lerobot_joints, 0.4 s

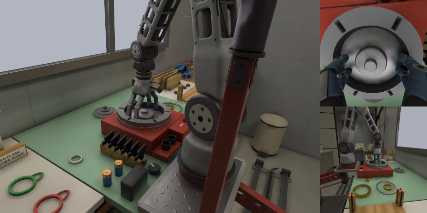R joints 19 9 141 -3 30 -104, 613 -111 92, 0 -2 -100, 4 100 -2, 113, tips 19 -66 147, 18 63 146, -18 63 147, -18 -64 147. Torso joints 356. Base. Camera 182 518 486, 44 -79 -43, -85 -52 6
{"j1.pos": 18.6, "j2.pos": 9.2, "j3.pos": 140.7, "j4.pos": -2.6, "j5.pos": 29.7, "j6.pos": -104.4, "grip.pos": 90, "thumb_x.pos": 18.7, "thumb_y.pos": -66.1, "thumb_z.pos": 146.6, "index_x.pos": 18.4, "index_y.pos": 63.3, "index_z.pos": 146.3, "middle_x.pos": -18.4, "middle_y.pos": 63.1, "middle_z.pos": 146.7, "ring_x.pos": -18.4, "ring_y.pos": -63.8, "ring_z.pos": 146.8, "t1.pos": 356.4, "forward.pos": 0.0, "left.pos": 0.0, "turn_left.pos": 0.0}

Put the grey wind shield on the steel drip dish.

{"j1.pos": 18.6, "j2.pos": 9.2, "j3.pos": 140.7, "j4.pos": -2.7, "j5.pos": 29.7, "j6.pos": -104.3, "grip.pos": 85, "thumb_x.pos": 18.7, "thumb_y.pos": -63.3, "thumb_z.pos": 146.4, "index_x.pos": 18.4, "index_y.pos": 63.2, "index_z.pos": 146.0, "middle_x.pos": -18.4, "middle_y.pos": 64.0, "middle_z.pos": 146.3, "ring_x.pos": -18.4, "ring_y.pos": -63.8, "ring_z.pos": 146.6, "t1.pos": 356.4, "forward.pos": 0.0, "left.pos": 0.0, "turn_left.pos": 0.0}
